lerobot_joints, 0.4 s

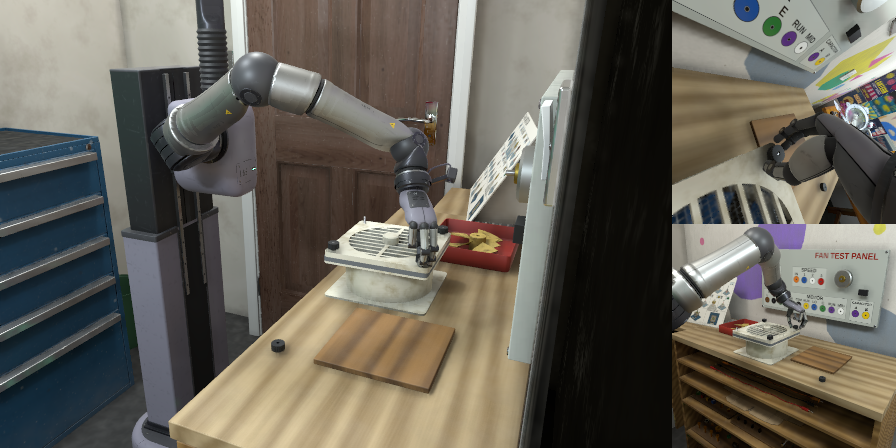R joints 125 20 35 81 -84 -71 111, 596 -192 110, 0 0 -100, 46 -89 0, 26, tips 13 20 104, 21 58 106, 5 58 105, -9 35 48. Torso joints 696. Base. Camera 777 -1035 463, -36 87 -33, 92 38 0
{"j1.pos": 125.3, "j2.pos": 19.5, "j3.pos": 34.6, "j4.pos": 80.6, "j5.pos": -84.0, "j6.pos": -71.3, "j7.pos": 111.2, "grip.pos": 32, "thumb_x.pos": 12.9, "thumb_y.pos": 20.0, "thumb_z.pos": 104.2, "index_x.pos": 20.7, "index_y.pos": 58.2, "index_z.pos": 105.6, "middle_x.pos": 4.8, "middle_y.pos": 58.5, "middle_z.pos": 105.4, "ring_x.pos": -8.5, "ring_y.pos": 35.4, "ring_z.pos": 48.3, "t1.pos": 696.0, "forward.pos": 0.0, "left.pos": 0.0, "turn_left.pos": 0.0}

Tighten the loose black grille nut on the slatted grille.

{"j1.pos": 131.1, "j2.pos": 38.4, "j3.pos": 34.4, "j4.pos": 95.3, "j5.pos": -94.9, "j6.pos": -40.3, "j7.pos": 64.1, "grip.pos": 33, "thumb_x.pos": 12.9, "thumb_y.pos": 20.4, "thumb_z.pos": 104.3, "index_x.pos": 19.7, "index_y.pos": 59.1, "index_z.pos": 105.7, "middle_x.pos": 4.7, "middle_y.pos": 59.0, "middle_z.pos": 105.4, "ring_x.pos": -8.5, "ring_y.pos": 33.6, "ring_z.pos": 55.2, "t1.pos": 695.3, "forward.pos": 0.1, "left.pos": 0.1, "turn_left.pos": 0.0}
